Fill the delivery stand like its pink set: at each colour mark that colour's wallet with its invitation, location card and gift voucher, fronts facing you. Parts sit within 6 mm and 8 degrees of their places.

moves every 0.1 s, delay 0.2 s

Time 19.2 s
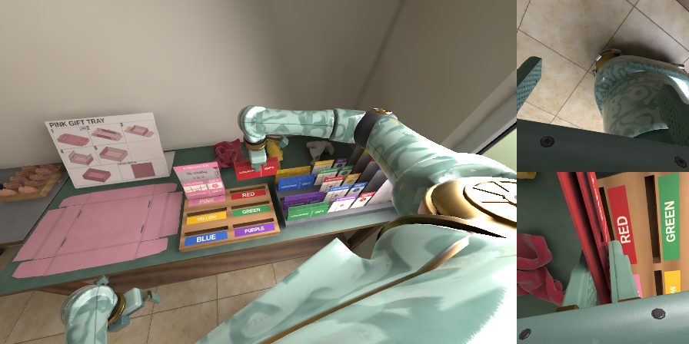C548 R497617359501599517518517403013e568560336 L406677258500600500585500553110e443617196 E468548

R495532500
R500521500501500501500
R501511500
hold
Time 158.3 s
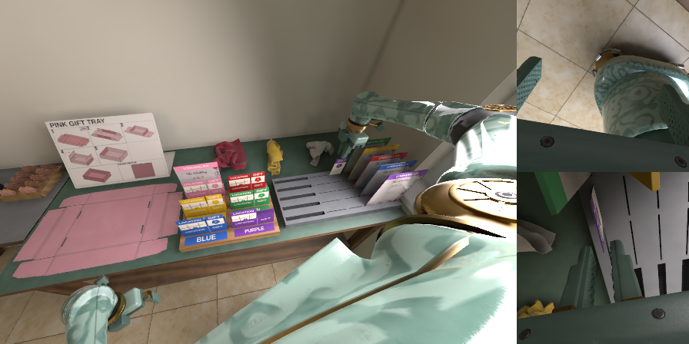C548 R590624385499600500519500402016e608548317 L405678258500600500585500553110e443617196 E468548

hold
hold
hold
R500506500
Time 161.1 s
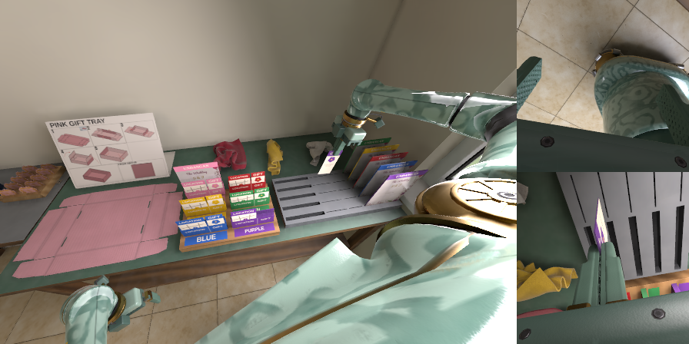C548 R570609370490599499519501402000e614541310 L405678258500600500585500553110e443617196 E468548

R453494464498500506500
R453495463499500505500
R453495464499500503500
R453496463
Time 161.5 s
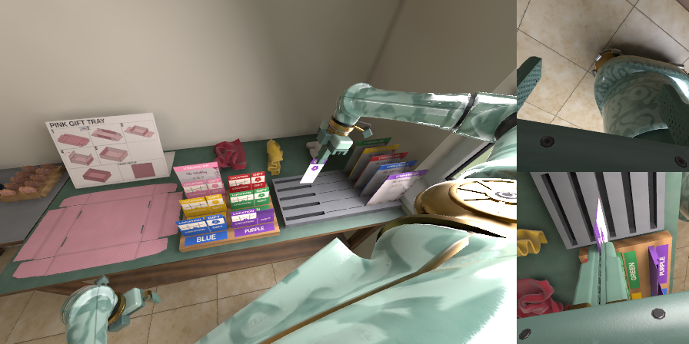C548 R551606354481598498519501402000e615540308 L405678258500600500585500553110e443617196 E468548

R454496464
R454496464e482509521
R455497464
R459498468
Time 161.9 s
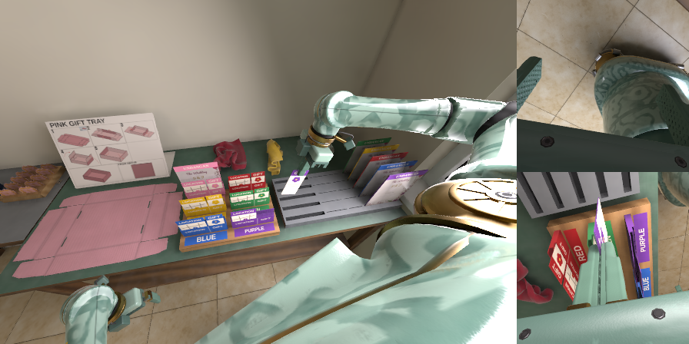C548 R531604339479598497518501402000e611543313 L405678258500600500585500553110e443617196 E468548

R466500472
R476503481
R486505489
R495504495
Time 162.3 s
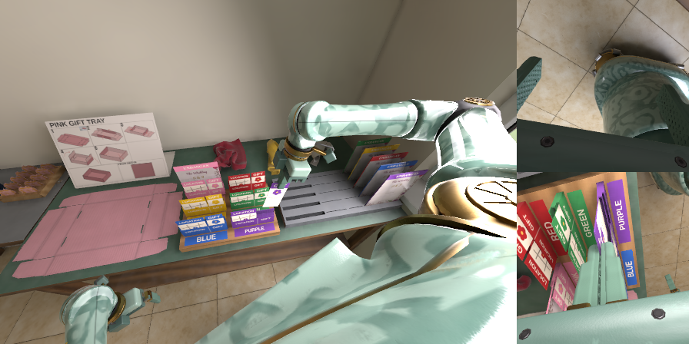C548 R515603326479598497519501402000e601547323 L406678258500600500585500553110e443617196 E468548

hold
hold
hold
R499507500
R499514500
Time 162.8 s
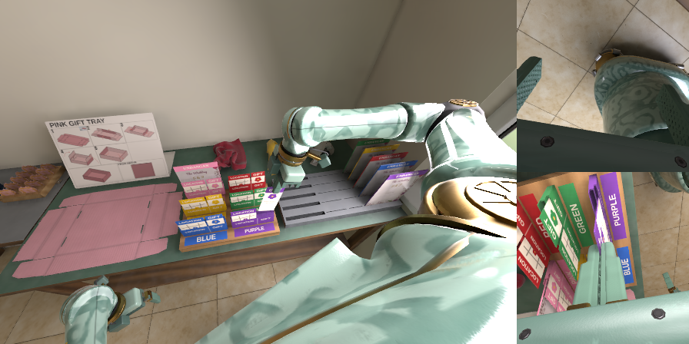C548 R513604325479598497518501402000e597549325 L405678258500600500585500553110e443617196 E468548

R499517500
R500516501
R500513502
R499511504
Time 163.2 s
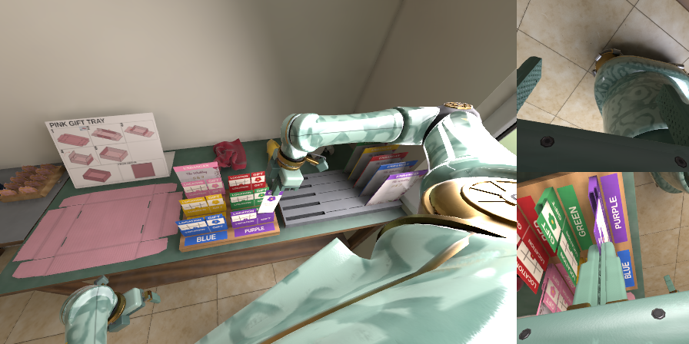C548 R513609325479598497519501402000e597551325 L406678258500600500585500553110e443617196 E468548

R499509503
R500508501
R503507500
R505507500
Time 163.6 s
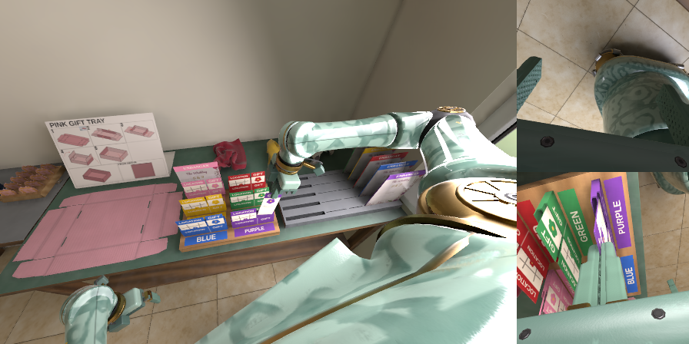C548 R512614326479598497518501402000e596553325 L405678258500600500585500553110e443617196 E468548

R503506500
R499507499500500498500
R492513498502500492500
R485520497503500486500
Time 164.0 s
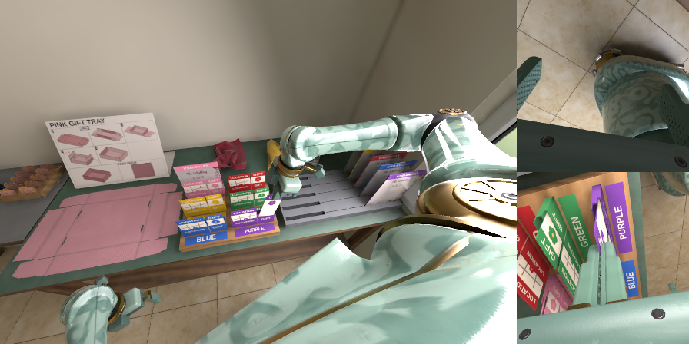C548 R514617326479598497518501402000e597554324 L405677258500600500585500553110e443617196 E468548

R485526497503500486500
R489528497502500489500
R495524498
R499516498
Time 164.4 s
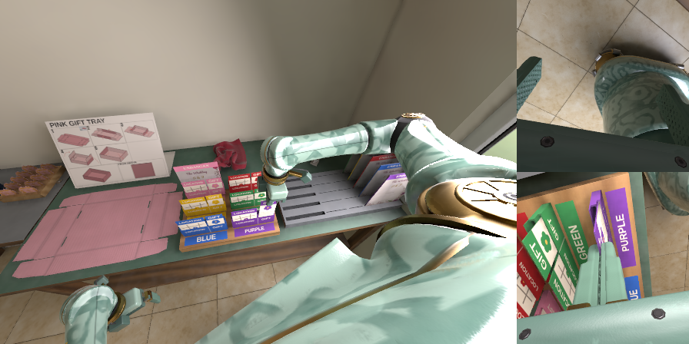C548 R509624325494600500519501402000e584560330 L406678258500600500585500553110e443617196 E468548

R500508499
hold
hold
hold
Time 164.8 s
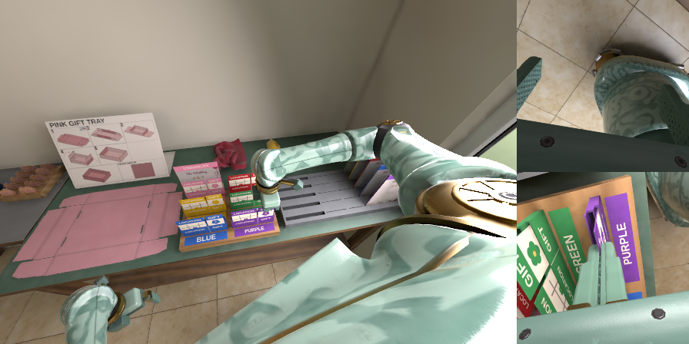C548 R507632324499600500519500402000e579564331 L405677258500600500585500553110e443617196 E468548

hold
R500500500500500500516
hold
hold
hold
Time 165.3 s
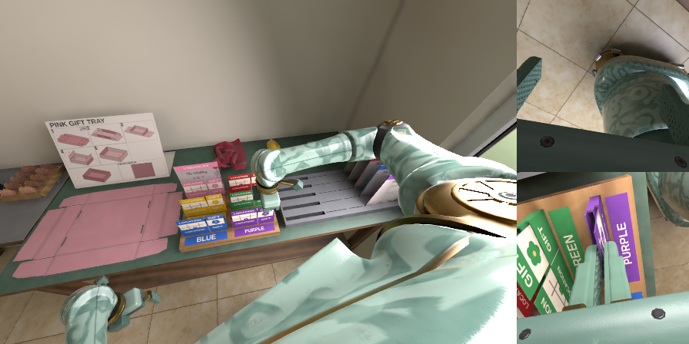C548 R507632325499600500519501402016e579564331 L406678258500600500585500553110e443617196 E468548

R500499500
R500488500
R503476500
R514469504
R526469509500500500504
